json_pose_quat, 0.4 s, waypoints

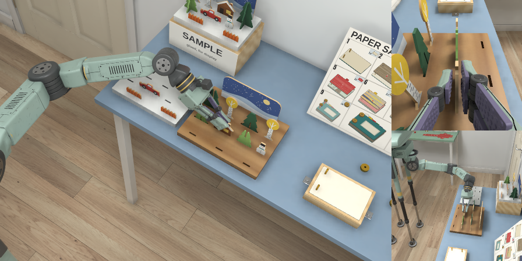R 738 -435 51, -6 -84 -54, -100 8 0, 12. Base. Camera -33 -696 1201, 51 23 -83, 48 -88 5
{"arm": {"position": [0.738, -0.435, 0.051], "rotation": [0.351, 0.596, -0.644, 0.327], "gripper": 0.012}, "base": [0.000, 0.000, 0.000]}

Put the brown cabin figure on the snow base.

{"arm": {"position": [0.738, -0.435, 0.049], "rotation": [0.350, 0.596, -0.644, 0.327], "gripper": 0.000}}
